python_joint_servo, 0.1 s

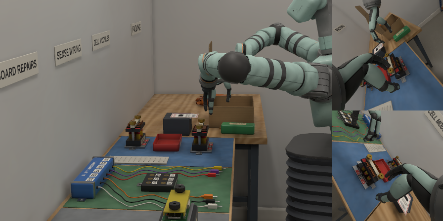R joints 111 62 -88 122 88 -64 78, 482 -53 176, 0 0 -100, 83 56 0, 50, tips 12 8 104, 20 70 106, 6 71 105. L joints 97 80 -77 122 114 -55 18, 461 136 177, 0 0 -100, -48 88 0, 50, tips 13 -8 104, 20 -71 105, 5 -71 105. Torso joints 187. Base. Camera -158 1972 588, 39 -90 -21, -92 -39 -2
right.servo_j([1.933, 1.085, -1.533, 2.130, 1.542, -1.116, 1.363])
right.gripper.move(0.050)
right.move_thumb(0.012, 0.008, 0.104)
right.move_index(0.020, 0.070, 0.106)
right.move_middle(0.006, 0.071, 0.105)
left.servo_j([1.691, 1.388, -1.342, 2.138, 1.985, -0.961, 0.307])
left.gripper.move(0.050)
left.move_thumb(0.013, -0.008, 0.104)
left.move_index(0.020, -0.071, 0.105)
left.move_middle(0.005, -0.071, 0.105)
torso.move(0.187)
base.move(0.000, 0.000, 0.000)

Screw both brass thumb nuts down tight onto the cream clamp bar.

finish()
